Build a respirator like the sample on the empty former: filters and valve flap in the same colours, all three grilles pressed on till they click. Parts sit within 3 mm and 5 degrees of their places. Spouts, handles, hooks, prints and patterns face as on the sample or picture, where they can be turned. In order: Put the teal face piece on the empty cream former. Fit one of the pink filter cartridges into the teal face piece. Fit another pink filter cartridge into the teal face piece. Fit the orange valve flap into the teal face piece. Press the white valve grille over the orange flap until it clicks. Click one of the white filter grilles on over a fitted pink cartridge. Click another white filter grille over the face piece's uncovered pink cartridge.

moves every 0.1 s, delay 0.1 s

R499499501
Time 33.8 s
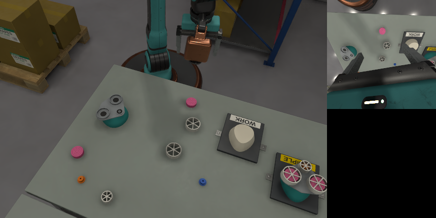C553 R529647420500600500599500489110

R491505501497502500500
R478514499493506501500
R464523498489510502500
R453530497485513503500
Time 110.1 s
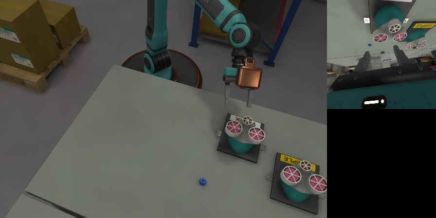C553 R566680389496575434600500494066

hold
hold
hold
hold
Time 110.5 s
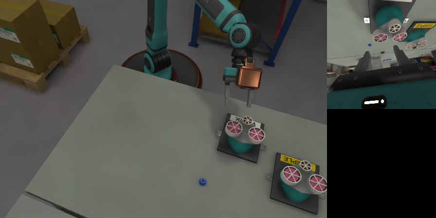C553 R566680389496575434600500494066

done
